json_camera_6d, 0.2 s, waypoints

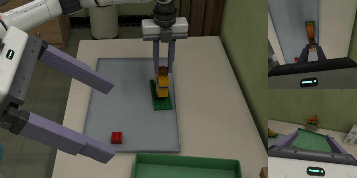R -43 38 479, 80 43 41, 5 64 -77, 128. L 93 -65 1049, 3 77 64, 100 -6 3, 30. Base. Camera 774, -3 -77 -64
{"right": {"position": [-0.043, 0.038, 0.479], "rotation": [0.593, -0.640, -0.488, 0.055, 0.637, -0.769], "gripper": 0.128}, "left": {"position": [0.093, -0.065, 1.049], "rotation": [-0.063, -0.637, 0.768, 0.998, -0.062, 0.031], "gripper": 0.030}, "base": [0.000, 0.000, 0.000]}

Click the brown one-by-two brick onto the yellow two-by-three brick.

{"right": {"position": [-0.043, 0.038, 0.479], "rotation": [0.599, -0.636, -0.488, 0.055, 0.640, -0.767], "gripper": 0.128}, "left": {"position": [0.093, -0.061, 1.052], "rotation": [-0.063, -0.637, 0.768, 0.998, -0.062, 0.031], "gripper": 0.021}, "base": [0.000, 0.000, 0.000]}
